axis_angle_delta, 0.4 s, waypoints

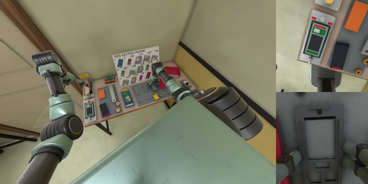R 496 -493 18, 0 0 -100, 25 97 0, 56, tips 0 -38 145, 12 36 146, -12 36 147. L 626 88 244, 0 0 -100, 0 -100 0, 126, tips 0 75 145, 12 -74 147, -12 -74 147. Base. Head -35 55. Camera 114 -43 735, 46 -32 -82, -57 -82 0

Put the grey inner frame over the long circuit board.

right position: 0.0 0.0 0.5; gripper: 4.1; thumb: 0.0 0.7 -0.1; index: 0.0 -0.5 -0.1; middle: 0.0 -0.6 -0.1
left rotation: -0.66 -0.75 -0.03 0.1
base: 0.0 0.0 0.0
head: 0.1 -0.1
